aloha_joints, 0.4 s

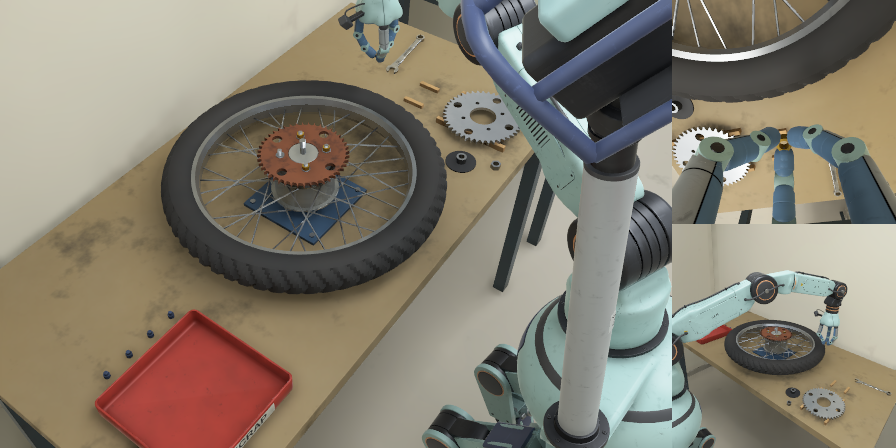R joints 21 47 42 2 81 17, 600 -235 181, -2 -3 -100, 79 -61 0, 8, tips 0 -12 147, 11 6 147, -10 6 146. Torso joints 194. Base. Camera -168 777 1083, 44 -49 -75, -76 -66 -1
[0.360, 0.824, 0.733, 0.029, 1.422, 0.294, 0.06, 0.000, -0.012, 0.147, 0.011, 0.006, 0.147, -0.010, 0.006, 0.146, 0.194, 0.000, 0.000, 0.000]

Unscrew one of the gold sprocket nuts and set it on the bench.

[0.415, 0.948, 0.687, 0.054, 1.338, 1.030, 0.00, 0.000, -0.005, 0.143, 0.002, 0.000, 0.142, -0.001, 0.000, 0.141, 0.194, 0.000, 0.000, 0.000]
